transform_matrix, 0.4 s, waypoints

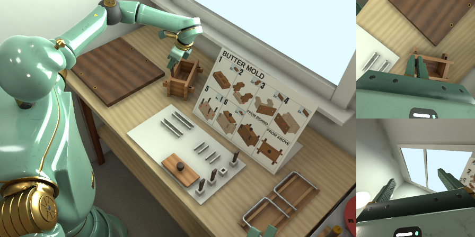R 551 -365 383, 53 59 60, 56 28 -78, 110. L 479 446 170, -33 18 -93, 49 87 0, 7. Base. Camera 324 -616 1079, 11 64 -76, 99 -17 1
right matrix: 0.632 0.564 0.531 0.551 -0.753 0.285 0.593 -0.365 0.183 -0.775 0.605 0.383; gripper: 0.110
left matrix: -0.807 0.489 -0.330 0.479 0.453 0.872 0.185 0.446 0.378 0.000 -0.926 0.170; gripper: 0.007
base: 0.000 0.000 0.000

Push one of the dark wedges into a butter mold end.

right matrix: 0.632 0.564 0.531 0.551 -0.753 0.285 0.593 -0.366 0.183 -0.775 0.605 0.383
left matrix: -0.816 0.466 -0.342 0.478 0.429 0.885 0.183 0.451 0.388 0.003 -0.922 0.169; gripper: 0.000
